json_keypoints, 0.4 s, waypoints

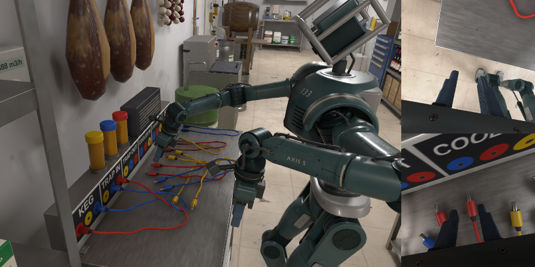R 620 -21 53, 37 -1 -93, -8 -100 -2, 32. L 286 379 142, 13 0 -99, 1 -100 0, 32. Base. Camera 273 1003 647, 16 -90 -42, -98 -19 3
{"right": {"points": [576.0, -19.3, 164.4, 622.0, 5.0, 53.2, 618.1, -46.6, 52.3]}, "left": {"points": [270.2, 379.1, 260.5, 286.6, 352.7, 141.7, 285.8, 404.9, 141.5]}, "base": [0.0, 0.0, 0.000]}

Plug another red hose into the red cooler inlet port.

{"right": {"points": [576.4, -21.3, 124.5, 618.0, 3.7, 11.7, 614.8, -48.0, 11.0]}, "left": {"points": [270.2, 379.1, 260.6, 286.6, 352.7, 141.8, 285.8, 405.0, 141.6]}, "base": [0.2, 0.0, 0.000]}
